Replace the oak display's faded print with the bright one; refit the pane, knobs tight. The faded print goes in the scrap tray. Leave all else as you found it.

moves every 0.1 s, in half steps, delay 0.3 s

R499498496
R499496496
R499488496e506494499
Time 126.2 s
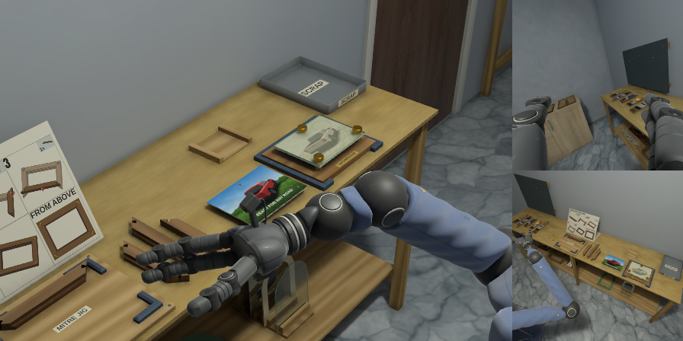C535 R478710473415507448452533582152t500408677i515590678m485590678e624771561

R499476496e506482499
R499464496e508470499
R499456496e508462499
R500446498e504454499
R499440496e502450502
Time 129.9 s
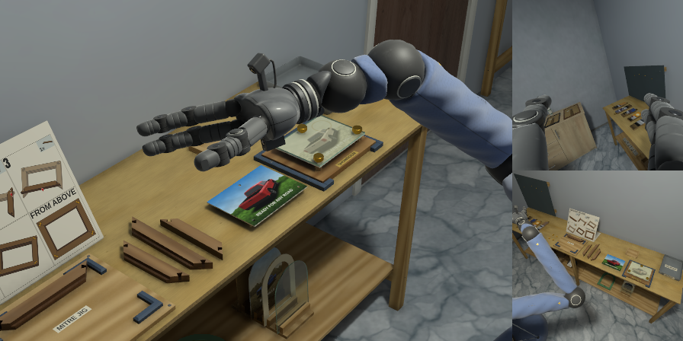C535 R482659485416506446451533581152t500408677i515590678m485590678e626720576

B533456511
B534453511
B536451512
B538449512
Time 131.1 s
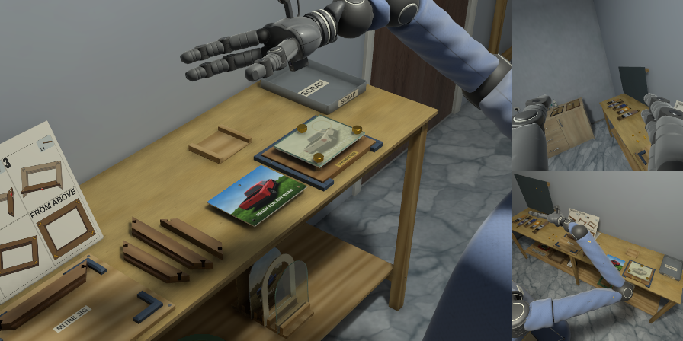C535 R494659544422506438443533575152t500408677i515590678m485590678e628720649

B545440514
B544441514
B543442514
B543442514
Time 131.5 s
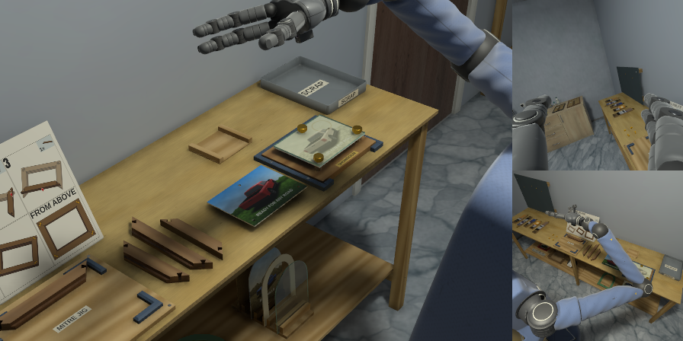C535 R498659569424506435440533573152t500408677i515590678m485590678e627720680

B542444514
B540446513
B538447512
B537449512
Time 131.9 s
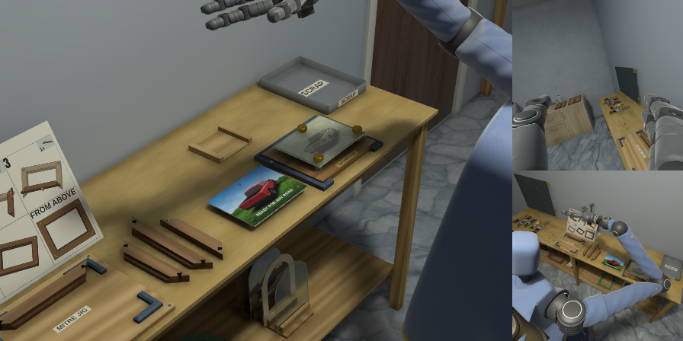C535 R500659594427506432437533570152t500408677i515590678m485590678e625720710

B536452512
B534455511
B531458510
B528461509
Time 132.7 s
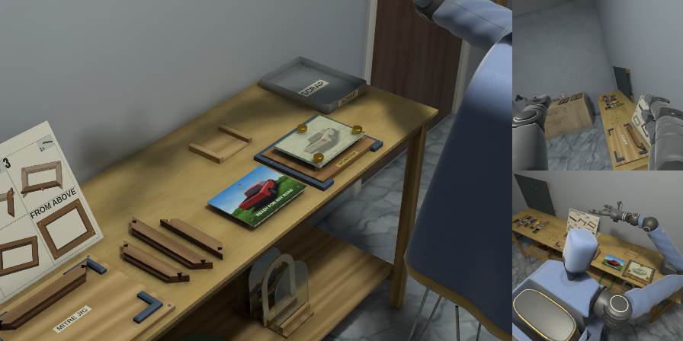C535 R502660635432506427432533566152t500408677i515590678m485590678e619720759

B515479505
B512483504
B510487503
B507491502
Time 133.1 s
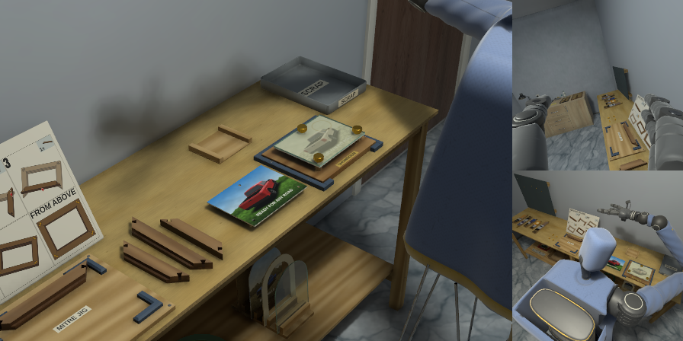C535 R502659648434506426431533564152t500408677i515590678m485590678e616720774

B503495501
hold
hold
hold
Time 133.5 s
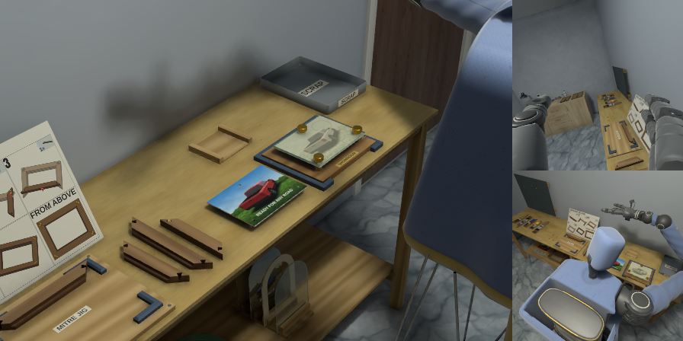C535 R502659654434506425430533564152t500408677i515590678m485590678e615720781

hold
hold
hold
hold
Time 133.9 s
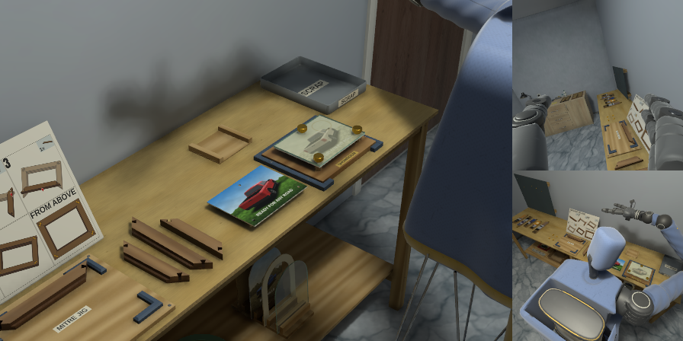C535 R503659654434507425430533564152t500408677i515590678m485590678e615720782

hold
R509516505490506477500t500508500i500492500m500492500
R517536513477514453500t500512500i500488500m500488500e528500509
R522550520468520435500t500511500i500489500m500489500e524506508
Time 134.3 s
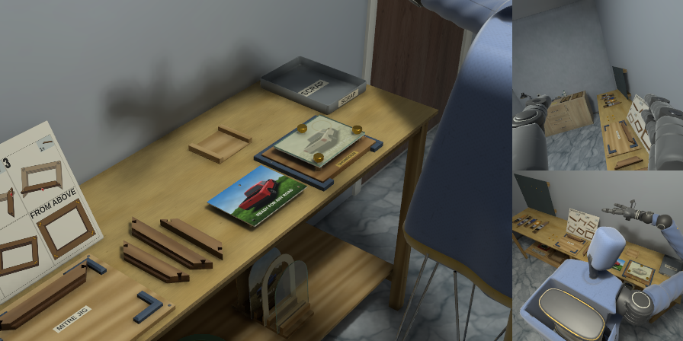C535 R502659654434506425430533564152t500408677i515590678m485590678e615720782

R522558522462522423500t500509499i500490499m500490499e526494510
R525564524459524416500t500507499i500489499m500489499e528480511
R525564528458526414500t500506500i500489500m500489500e533472512
R525568528458526410500t500506500i500488500m500488500
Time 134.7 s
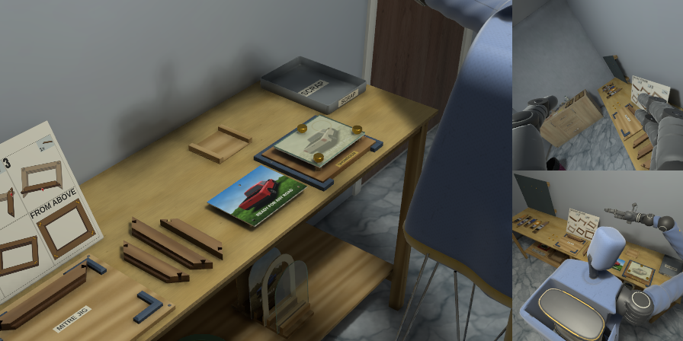C535 R506668658431517430454565561135t500420677i515578679m485578679e618720783

R526570530457528408500t500507500i500488500m500488500
R526572530457534408500t500508500i500488500m500488500
R528572532458540410500t500508500i500488500m500488500
R530572529461550416500t500509500i500488500m500488500
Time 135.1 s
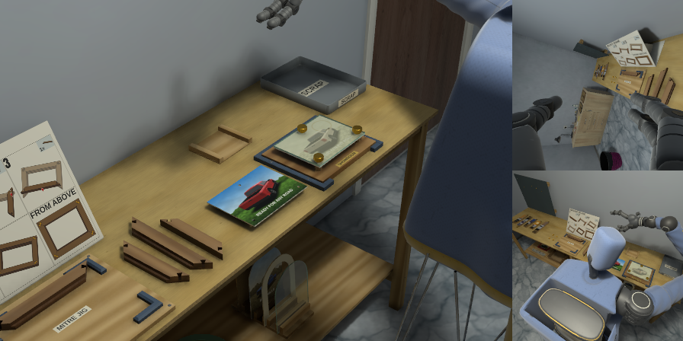C535 R511683664436537433515592536113t500428677i515564678m485564678e624716785

R527570528468558420500t500509500i500488500m500488500
R527568526472562424500t500509500i500488500m500488500
R525568526474566423500t500509500i500488500m500488500
R525568526475566425500t500510500i500488500m500488500
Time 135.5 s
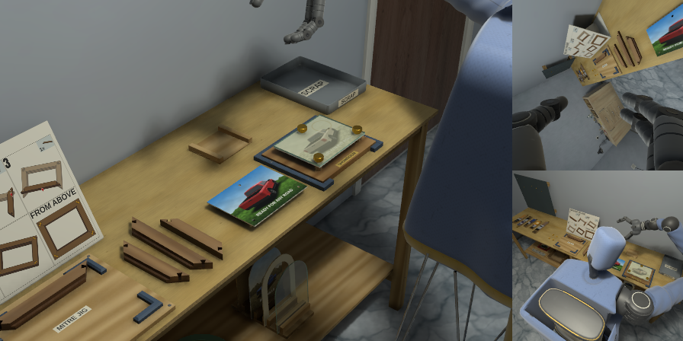C535 R517699672444554438573568494088t500439677i515549678m485549678e628715786

R525566526475564427500t500511500i500495500m500495500e500474502
R523566526478566431500t500512500i500495500m500495500e513454506
R523564528480570434500t500512500i500497500m500497500
R525566528481574438500t500512500e534438510
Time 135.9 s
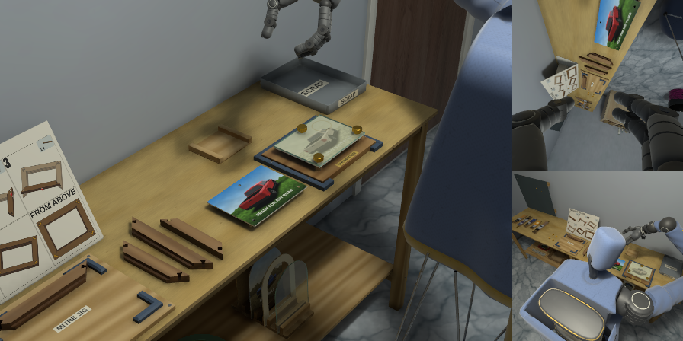C535 R523715678451571449582517446063t500450677i515536678m485536678e628710787

R525568526484578446500t500507499i500493499m500493499e534444510
R527564528489584451500t500503500i500499500m500499500e514466501
R527566526494586454500t500502500e489488496
R523566524497588458500e485474495
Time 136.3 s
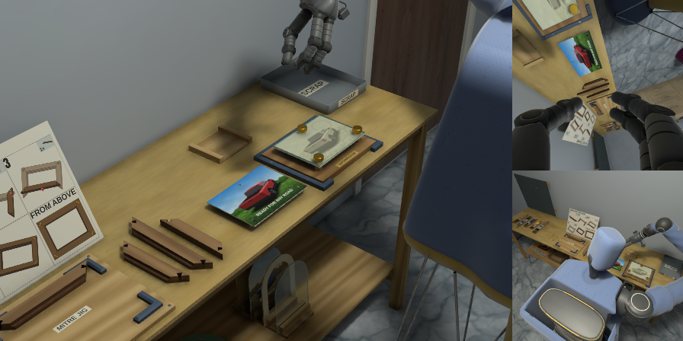C535 R528730685463583458542475413045t500464677i515532678m485532678e631701788

R523566524499590458500t500501500e482446491
R525568526498592456500e482434489
R525570528499594458500e479440487
R523574528501594459500e476448488
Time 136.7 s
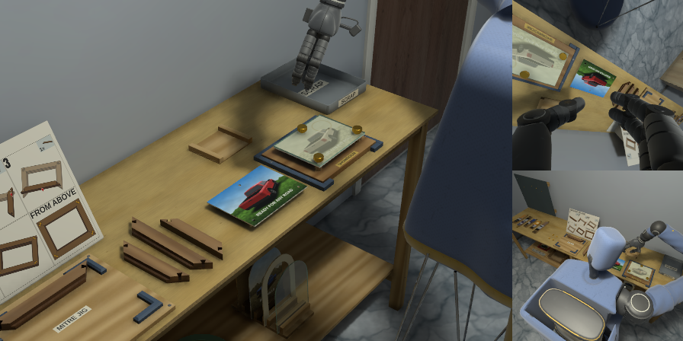C535 R534745691470592474474466409041t500467677i515531678m485531678e631695787

R523580528504594465500e475434482
R523586526509594470500e471408475
R523584524512588478500e468400469
R517572517511568484500e466420469
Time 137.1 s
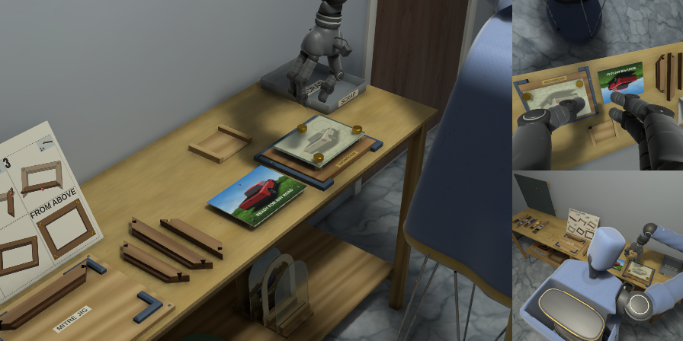C535 R539759697485598486421479442041t500467677i515531678m485531678e626682785

R512556512508546490500e471448475
R507538507505524495500e483472487
R504522501e493484493
R502510498500502502500e499486494
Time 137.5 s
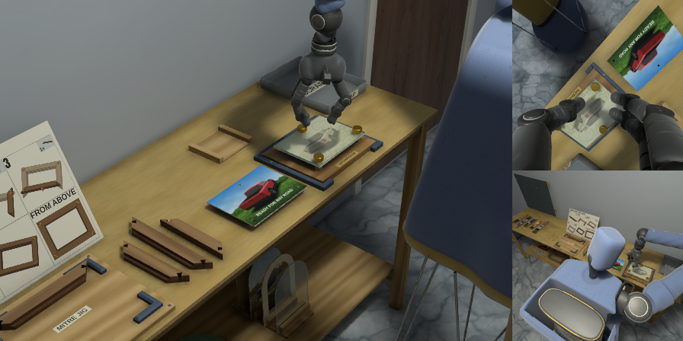C535 R544778703499600498400499502041t500467677i515531678m485531678e618663779

R501504496e501488494
R501502496500500500500
hold
hold
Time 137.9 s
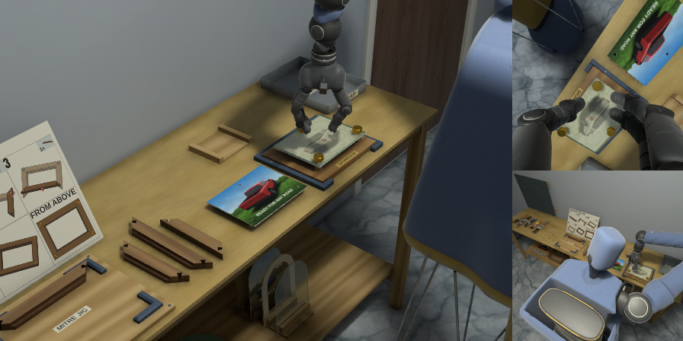C535 R545783704500600500400500509041t500467677i515531678m485531678e615658776

hold
hold
hold
R499496496
R499496494
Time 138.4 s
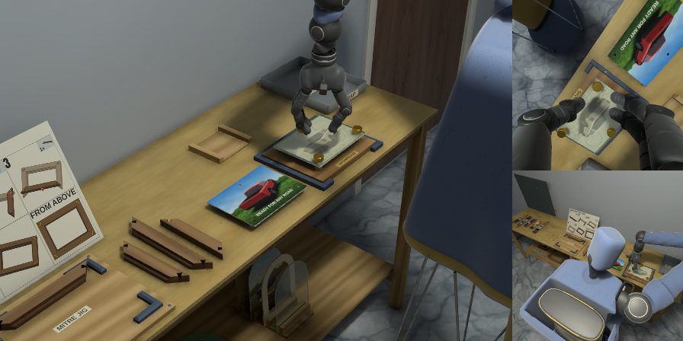C535 R545783704500600500400500509041t500467677i515531678m485531678e614657775

R501496494
hold
hold
hold
R501520492
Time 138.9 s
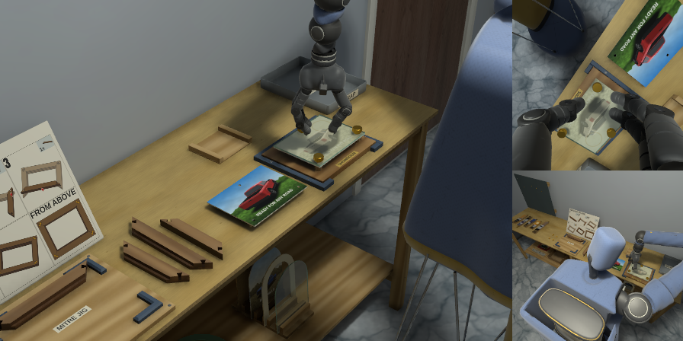C535 R545783703500600500400500509041t500467677i515531678m485531678e614657775

R500542486502498500500
R500550486502496500500
R500542488
R502530489e491522504
R503518493e496512503
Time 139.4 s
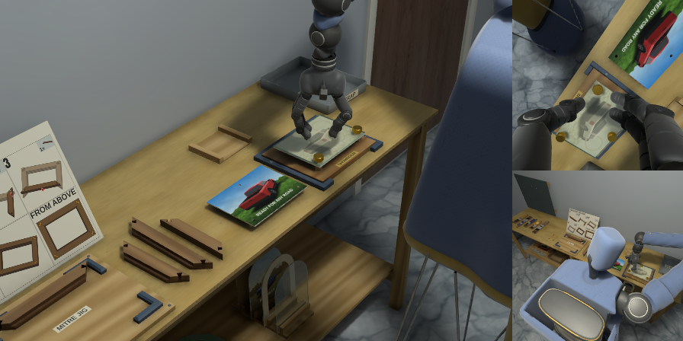C535 R545788702500600500400500508041t500467677i515531678m485531678e611660775

R499510496
R500506498
R500502498
R502500498
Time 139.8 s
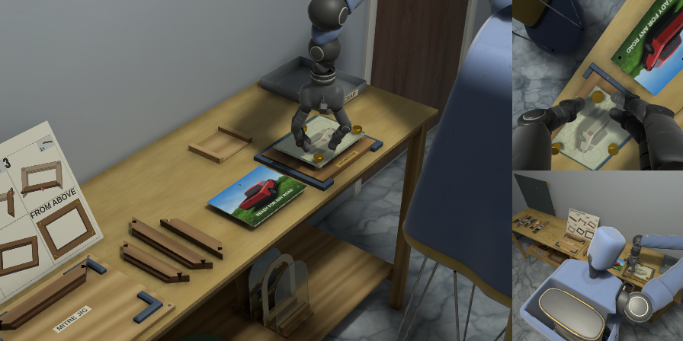C535 R545795701500600501400500507041t500467677i515531678m485531678e608664775

hold
hold
hold
hold
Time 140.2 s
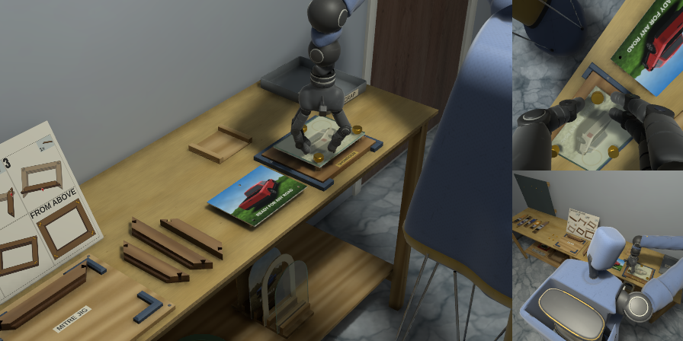C535 R545796701500600500400500507041t500467677i515531678m485531678e607665775

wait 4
R500510498500508500500
R500524498500516500500
R500532498500514500500
R498528498500508500500
R500518498500504500500
hold
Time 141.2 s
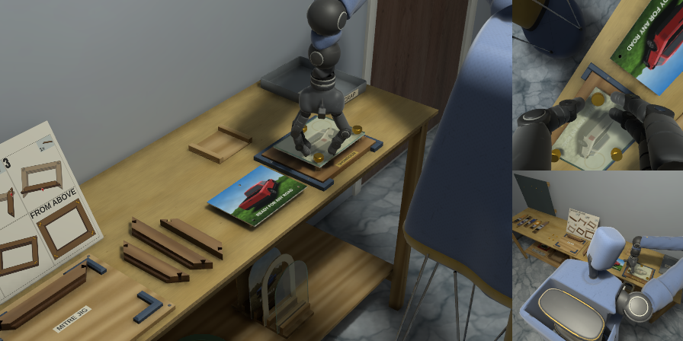C535 R545798701500600500401500511041t500467677i515531678m485531678e607667776

hold
Rt500504500i500496500m500496500
Rt500505500i500495500m500495500
R500496498500498500500t500505500i500495500
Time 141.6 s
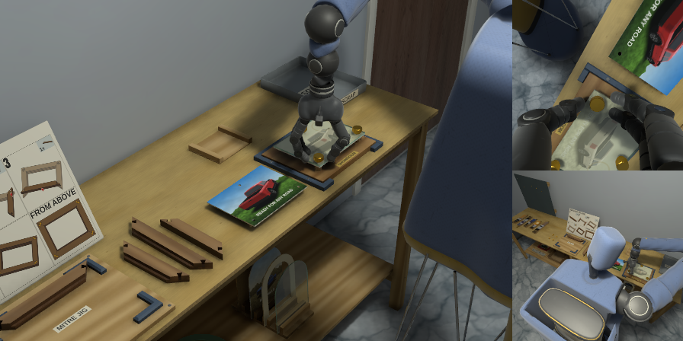C535 R545803701500600500401500517041t500467677i515531678m485531678e606671776

Rt500505500i500495500m500495500
R499498496500498500500t500505500i500495500m500495500
Rt500505500i500495500m500495500
R500498498502498500500t500505500i500495500m500495500
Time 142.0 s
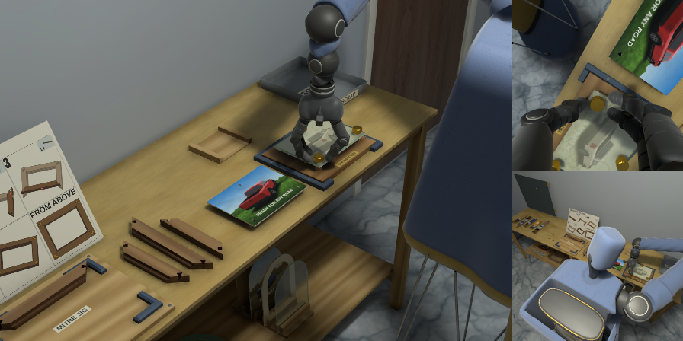C535 R545803701500600500401500516033t500471677i515527678m485527678e606671776

Rt500499500i500495500m500495500
R500498498500498502500t500499500i500495500m500495500
Ri500495500m500495500
R502498498500498500500i500495500m500495500
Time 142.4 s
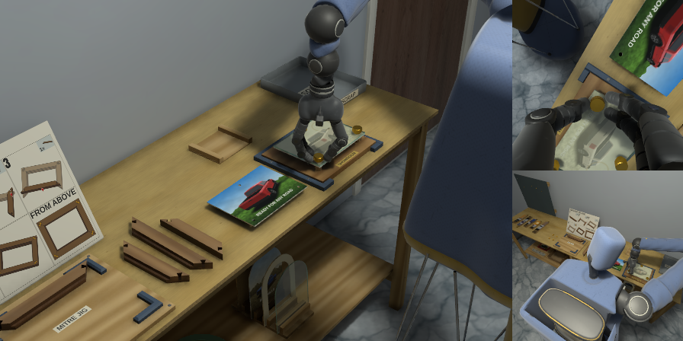C535 R545803701500600500401500515023t500476677i515521678m485522678e605671776

Ri500495500m500495500
R499498496500496500500i500499500m500495500
Rt500504499i500497499m500498499
R502498498t500512496i500492497m500493497
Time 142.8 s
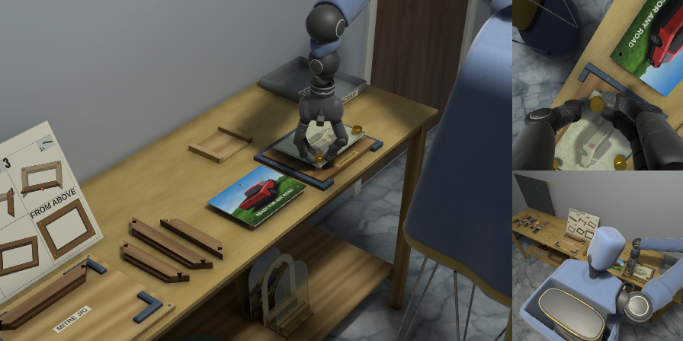C535 R545803701500600500401500514019t500475677i515517678m485517678e606671776

R502498498500492500500t500515495i500490496m500491496
R502498498500458500500i500490496e502492498
R500496498502422500500t500514495i500489496m500490496
R500496498502404500500t500515494i500488495m500489495
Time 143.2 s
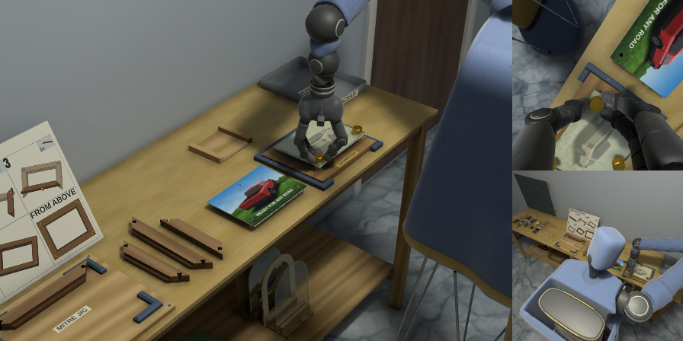C535 R544803701500600500401500512017t500475677i515515678m485514678e606671776

R500496498500400498500t500517494i500486495m500488495e502488498
R500496498500400498500t500519492i500484493m500486494
R500496498500400500500e501486496
R500496498500400500500
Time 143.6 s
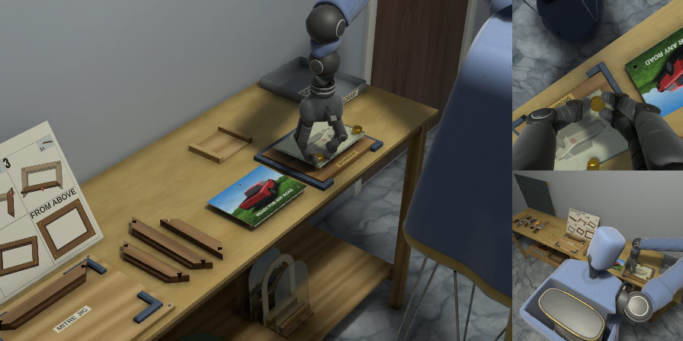C535 R545803701500600501403500474014t500478676i515514678m485513678e605669776

R500496498502400500500t500518493
R500496498502398500500e500490498
R500496498500400500500e501484496
R500496498500400500500
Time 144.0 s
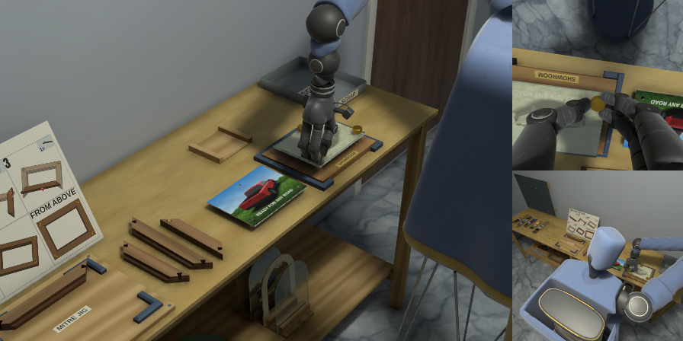C535 R545803701500600500444499417013t500478676i515514678m485513677e605666775

R500496498502400500500e499486496
R500496500502400500500
R500496500500400500500e501488496
R500496498500400500500
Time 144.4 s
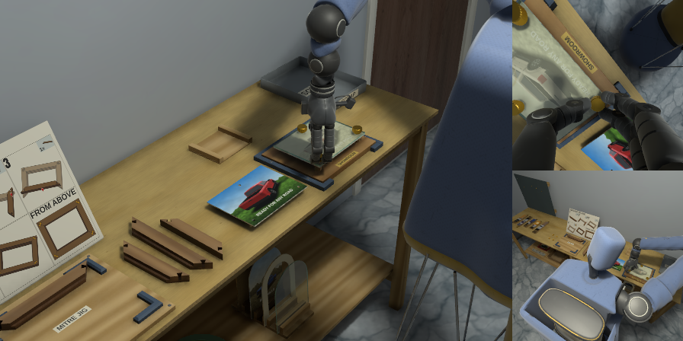C535 R545803701500600499523499403013t500478676i515514678m485513677e605663773

R500496498502400500500e497482494
R500496500502400500500
R500496500500400500500e499484492
R500496500500400500500
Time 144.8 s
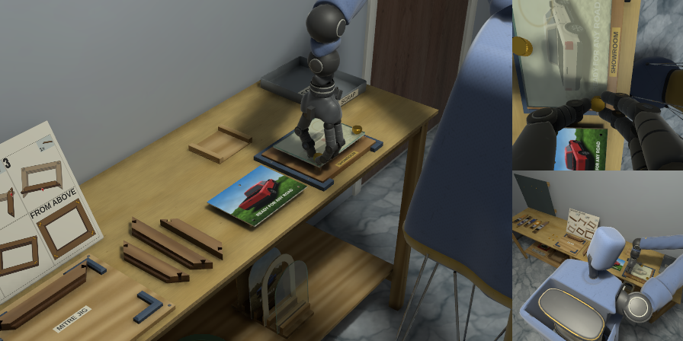C535 R545803701500600499582500443013t500478676i515514678m485513677e604660772

R500496500500400500500
R500496500500398500500e499488494
R498496498500400500500
R498496498500400500500
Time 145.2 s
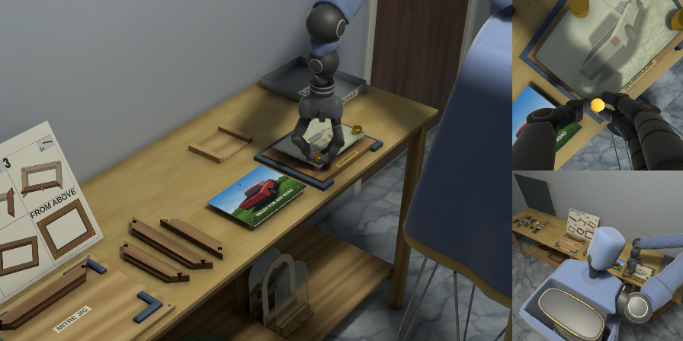C535 R545803701500600499599500512013t500478676i515514678m485513677e602656770

R498496498500400500500e497486492
R498496498500400502500
R498496498500400502500e499484492
R498496498500400500500
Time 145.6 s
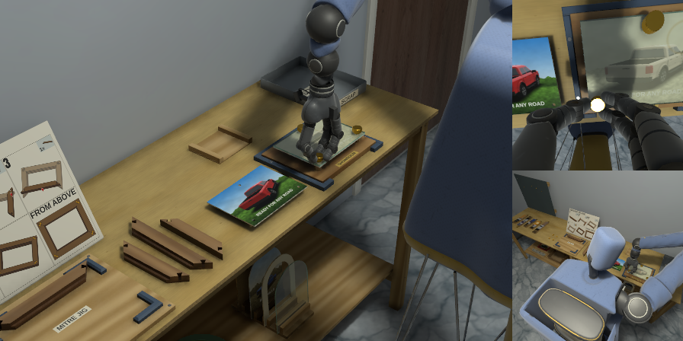C535 R545803701501600499573500569013t500478676i515514678m485513677e601654769

R498496498502400500500
R498496498500400500500e496484491
R498496498500408500500
R498496498500444500500
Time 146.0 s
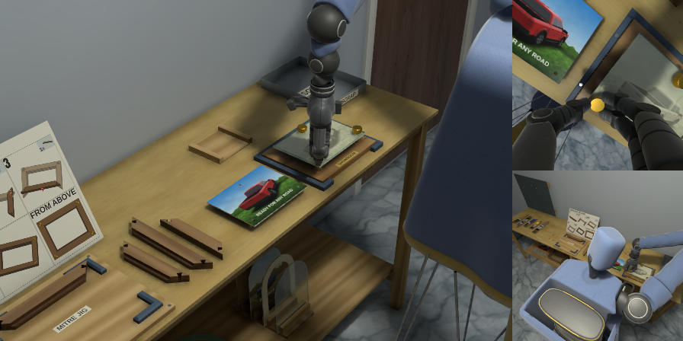C535 R545803701501600500499500600013t500478676i515514678m485513677e600650766

R499496496500480500500
hold
hold
R499496496500502500500t500513495i500489496m500491496e508512509
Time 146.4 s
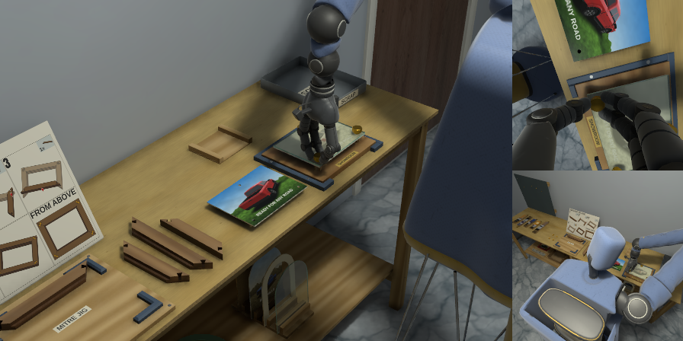C535 R545803701500600500443500582013t500478676i515514678m485512677e598647764

R499496496500504500500t500504499i500497499m500497499e511522516
R499496496500508500500t500499500i500501500m500501500e514530520
R499496496500516500500t500498500i500502500m500502500e514540524
R499498496500548500500t500497500i500503500m500503500e523564537
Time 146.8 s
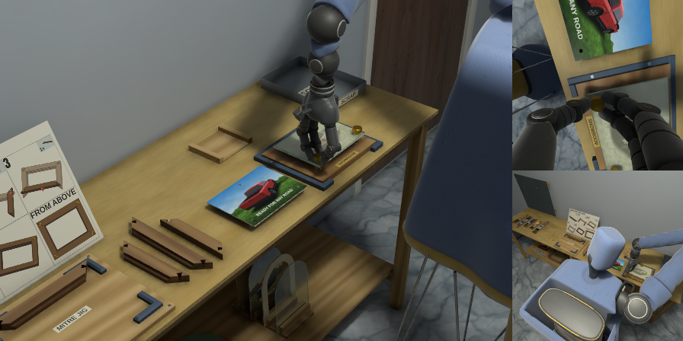C535 R545803701501600500442500581013t500478676i515514678m485513678e599648765

R500498498500580502500t500496500i500505500m500505500
R502500498500596500500t500494500i500509500m500511500
R501498496500600500500t500498500
R499498496502600500500t500501500m500506500e506520511
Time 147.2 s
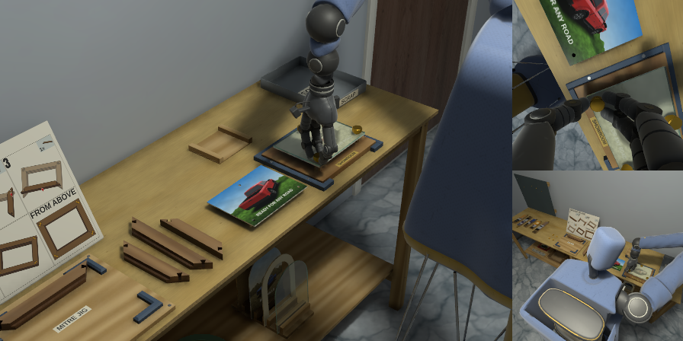C535 R545803701501600500463501593020t500474677i515517678m485517678e602656770

R500498498502600500500
R500498498500600500500e508516509
R502498498500600502500
R502498498500600502500
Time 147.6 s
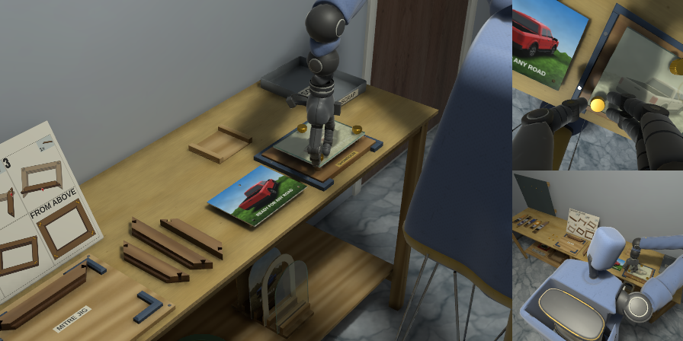C535 R544803701501600500534500594031t500472677i515525678m485526678e604662773

R501498496500600500500e507516507
R499498496500602500500
R499498496500600500500
R502498498500600500500e507516507
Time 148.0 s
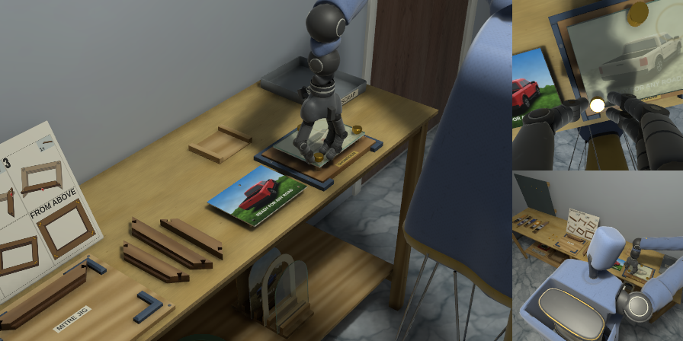C535 R545803701500600499588500548030t500473677i515525678m485526678e605665774

R500498498500600500500
R500496498500600500500
R502498498500600500500e507518507
R502498498502600500500
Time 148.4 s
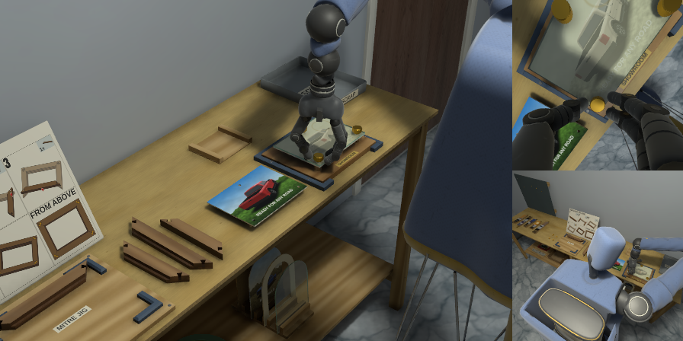C535 R545803701500600499599500486030t500473677i515525678m485526678e606668775

R499498496502600500500e501512504
R499498496500598500500e505502503
R500498498500598500500e504492501
R500496498500596500500
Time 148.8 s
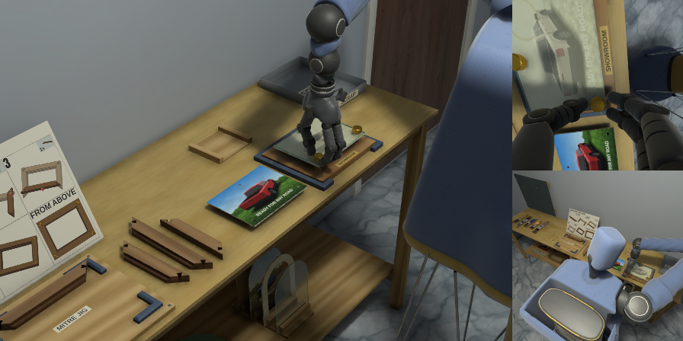C535 R545803701500600500557500418030t500473677i515525678m485526678e606671776

R500498498500598500500e505508503
R502498498500600500500
R500498498502600502500
R502498498502600502500e505518507
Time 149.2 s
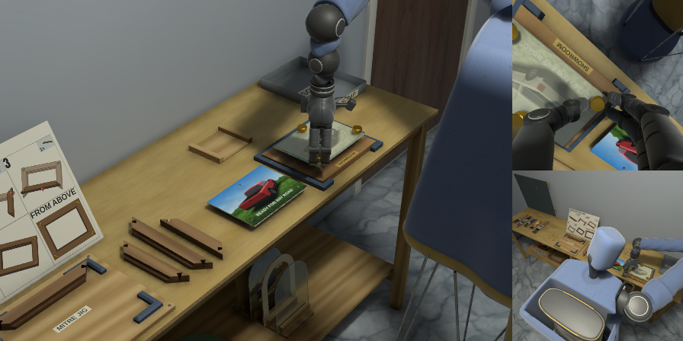C535 R544803701500600500498500400030t500473677i515525678m485526678e606670776

R501498496500600500500
R501498496498600500500e509514506
R500498498500600500500
R500496498500600500500
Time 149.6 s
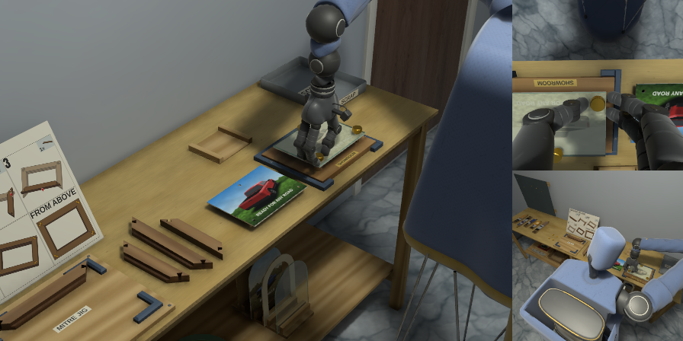C535 R545803701499600501432500426030t500473677i515525678m485526678e606673777

R499498496500594500500e505514505
R502500498500558500500
R500498498500522500500
hold
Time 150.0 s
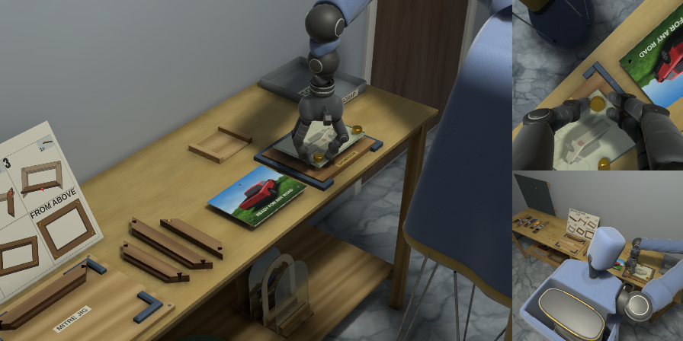C535 R545803701500600500400500490030t500473677i515525678m485526678e607676778

hold
Rt500505500i500495500m500496500
R501498496502498500500m500495500
R501498496502496500500t500506500i500495500m500495500
Rt500500499i500495500m500495500
